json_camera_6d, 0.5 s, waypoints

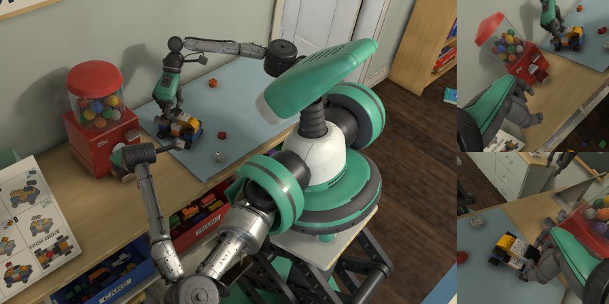R -174 -126 1545, 9 68 73, -40 69 -60, 16, tips 17 25 106, 18 67 107, 6 45 63, -10 43 55, -22 42 51. L -242 66 1249, -6 69 72, 45 67 -60, 29, tips 15 -17 124, 15 -77 125, 6 -44 74, -10 -41 66, -22 -39 60. Base. Camera 1140, 6 -69 -72
{"right": {"position": [-0.174, -0.126, 1.545], "rotation": [0.912, 0.237, -0.336, -0.401, 0.693, -0.599], "gripper": 0.016, "thumb": [0.017, 0.025, 0.106], "index": [0.018, 0.067, 0.107], "middle": [0.006, 0.045, 0.063], "ring": [-0.010, 0.043, 0.055], "little": [-0.022, 0.042, 0.051]}, "left": {"position": [-0.242, 0.066, 1.249], "rotation": [0.892, -0.288, 0.347, 0.447, 0.667, -0.596], "gripper": 0.029, "thumb": [0.015, -0.017, 0.124], "index": [0.015, -0.077, 0.125], "middle": [0.006, -0.044, 0.074], "ring": [-0.010, -0.041, 0.066], "little": [-0.022, -0.039, 0.060]}, "base": [0.000, 0.000, 0.000]}

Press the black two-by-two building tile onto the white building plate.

{"right": {"position": [-0.174, -0.132, 1.538], "rotation": [0.911, 0.235, -0.338, -0.401, 0.694, -0.598], "gripper": 0.001, "thumb": [0.017, 0.034, 0.103], "index": [0.019, 0.058, 0.104], "middle": [0.007, 0.045, 0.064], "ring": [-0.011, 0.044, 0.055], "little": [-0.022, 0.042, 0.051]}, "left": {"position": [-0.242, 0.066, 1.250], "rotation": [0.892, -0.288, 0.347, 0.447, 0.667, -0.596], "gripper": 0.029, "thumb": [0.015, -0.017, 0.124], "index": [0.015, -0.077, 0.125], "middle": [0.007, -0.043, 0.074], "ring": [-0.010, -0.041, 0.066], "little": [-0.021, -0.040, 0.059]}, "base": [0.000, 0.000, 0.000]}
